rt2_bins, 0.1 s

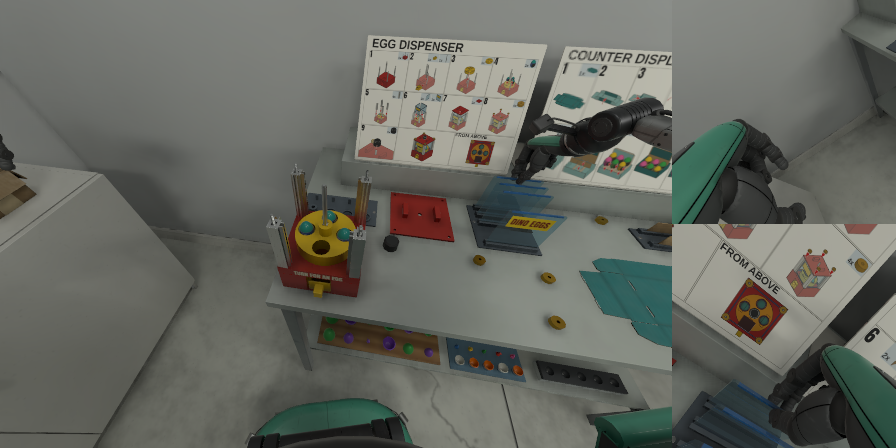R 570 -521 925, 0 1 -100, 96 -27 0, 0, tips 15 39 125, 24 52 126, 6 53 125, -10 40 65, -21 39 59. L 454 439 1087, 0 0 -100, -97 25 0, 24, tips 15 -20 124, 15 -74 125, 6 -44 74, -10 -40 66, -22 -39 60. Base. Head -6 41. Camera 137 -9 1293, 66 -8 -75, -11 -99 1

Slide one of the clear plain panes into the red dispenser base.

0 128 128 129 128 128 128 255 128 129 128 128 127 128 128 127 128 128 128 127 128 129 127 128 128 128 128 128 128 191 128 128 128 128 128 128 128 128 128 128 128 128 128 128 128 128 128 128 128 128
